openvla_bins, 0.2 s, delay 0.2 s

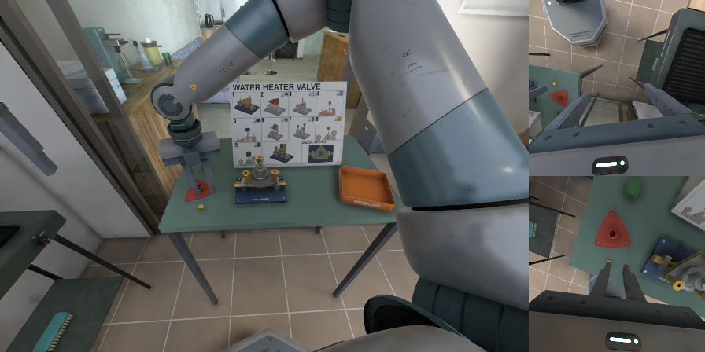R -174 37 542, -1 73 68, 95 -21 24, 29. L -475 1 339, 0 74 68, -93 25 -28, 128. Camera 467, 0 -74 -68

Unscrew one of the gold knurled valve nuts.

156 105 135 128 170 167 65 128 128 128 128 128 128 255
